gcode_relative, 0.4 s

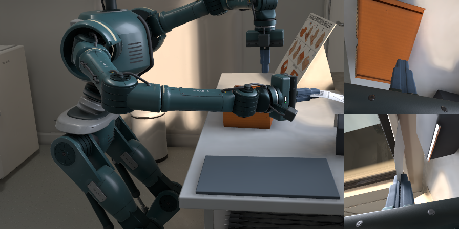R 688 -230 976, 76 64 -5, -4 -3 -100, 0. L 539 -4 990, 2 -1 -100, 100 3 2, 0. Base. Camera 693 -1413 1296, -30 90 -30, 95 30 -5

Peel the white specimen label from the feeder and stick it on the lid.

T1 G91 G1 X-87.8 Y73.6 Z21.0 A0.9 B0.3 C1.1 S0.4
